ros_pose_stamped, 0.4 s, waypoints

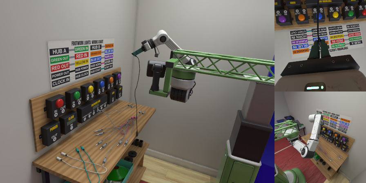R 709 -149 575, 80 17 -58, -21 98 0, 11. Base. Camera 210 1095 753, 32 -89 -33, -92 -37 9
pose: {position: {x: 0.7086, y: -0.1493, z: 0.5745}, orientation: {x: -0.093, y: 0.883, z: 0.048, w: 0.457}}
gripper: {position: 0.0110}
base: {forward: 0.0000, left: 0.0000, turn_left: 0.000}

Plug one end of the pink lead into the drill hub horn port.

pose: {position: {x: 0.6857, y: -0.0076, z: 0.6538}, orientation: {x: -0.222, y: 0.762, z: 0.173, w: 0.583}}
gripper: {position: 0.0001}
